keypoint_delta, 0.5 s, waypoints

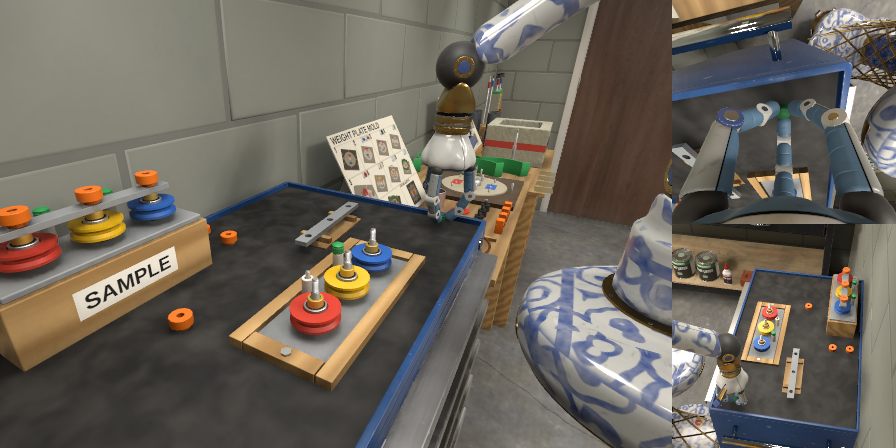R 197 271 661, 0 100 0, 34 0 -94, 12, tips 0 -14 146, 12 7 147, -12 6 146. Base. Camera 295, 0 41 91, 100 -1 0

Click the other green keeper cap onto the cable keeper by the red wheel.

R349454379508501490492501510t500504498i494497497m506497498 B500500500
